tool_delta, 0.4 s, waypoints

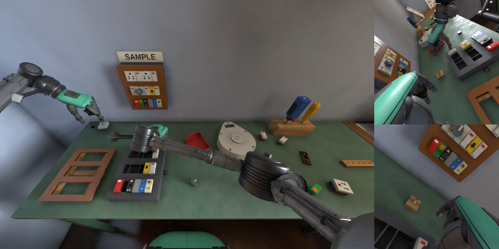R -138 453 352, -1 99 12, 3 -12 99, 43, tips 17 7 125, 15 86 125, 7 43 74, -10 40 66, -21 39 59. L -411 363 400, 2 100 -1, -100 1 -9, 43, tips 15 -7 125, 15 -87 126, 6 -44 74, -10 -40 66, -22 -39 59. Base. Head 0 38. Camera 537, 0 70 72, 100 0 0

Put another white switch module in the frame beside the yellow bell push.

R364516487501504524501t498500499i500500500m500500500r500500500l500500500 L501500499500500500499t500500500i500500500m500500500r500500500l500500500 B500500500
